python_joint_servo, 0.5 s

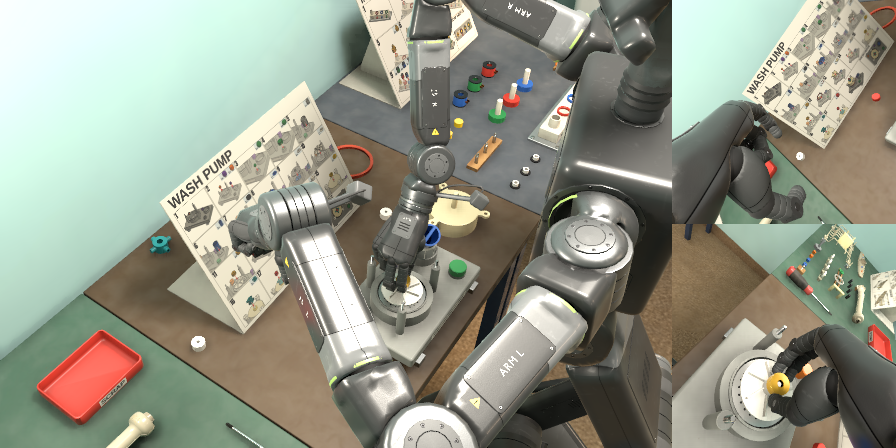R joints 113 -1 -147 123 -13 -21 124, 270 46 927, 0 1 -100, 16 99 1, 19, tips 13 28 125, 24 62 125, 6 62 125, -10 41 57, -21 41 52. L joints 82 72 -68 119 90 -67 7, 417 254 1142, 1 0 -100, -77 64 -1, 41, tips 15 -8 117, 15 -85 118, 6 -43 74, -10 -40 66, -21 -39 59. Torso joints 389. Base. Camera 100 855 1927, 24 -65 -72, -94 -35 1
right.servo_j([1.977, -0.022, -2.559, 2.145, -0.232, -0.372, 2.166])
right.gripper.move(0.019)
right.move_thumb(0.013, 0.028, 0.125)
right.move_index(0.024, 0.062, 0.125)
right.move_middle(0.006, 0.062, 0.125)
right.move_ring(-0.010, 0.041, 0.057)
right.move_little(-0.021, 0.041, 0.052)
left.servo_j([1.435, 1.261, -1.180, 2.071, 1.579, -1.172, 0.126])
left.gripper.move(0.041)
left.move_thumb(0.015, -0.008, 0.117)
left.move_index(0.015, -0.085, 0.118)
left.move_middle(0.006, -0.043, 0.074)
left.move_ring(-0.010, -0.040, 0.066)
left.move_little(-0.021, -0.039, 0.059)
torso.move(0.389)
base.move(0.000, 0.000, 0.000)

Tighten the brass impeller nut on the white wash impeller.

right.servo_j([1.647, 0.026, -2.216, 2.253, 0.541, -1.308, 2.125])
right.gripper.move(0.004)
right.move_thumb(0.018, 0.043, 0.121)
right.move_index(0.023, 0.058, 0.123)
right.move_middle(0.006, 0.057, 0.123)
right.move_ring(-0.010, 0.043, 0.056)
right.move_little(-0.021, 0.042, 0.051)
left.servo_j([1.435, 1.263, -1.180, 2.068, 1.583, -1.170, 0.121])
left.move_index(0.015, -0.086, 0.118)
left.move_middle(0.006, -0.044, 0.073)
